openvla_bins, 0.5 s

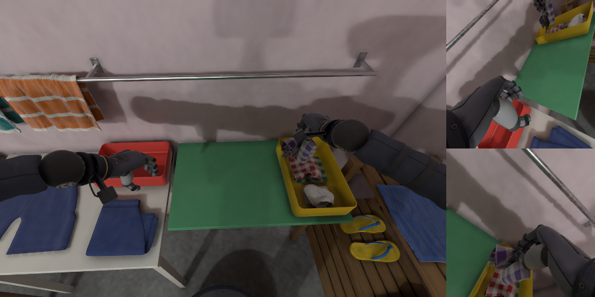R 260 -39 673, -1 43 90, -5 -90 43, 0, tips 16 44 123, 22 57 125, 4 55 124, -12 51 122, -28 53 109. L -228 91 594, 5 59 81, -60 67 -45, 43, tips 15 -18 124, 21 -76 125, 4 -76 125, -13 -76 122, -28 -79 109. Base. Head 0 50. Camera 1528, 0 -64 -77

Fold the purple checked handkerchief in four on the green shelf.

75 154 108 113 128 127 0 128 128 128 128 128 128 128 128 128 128 128 128 128 128 128 128 128 128 128 128 128 116 128 128 128 128 128 128 128 128 128 128 128 128 128 128 128 128 128 128 128 128
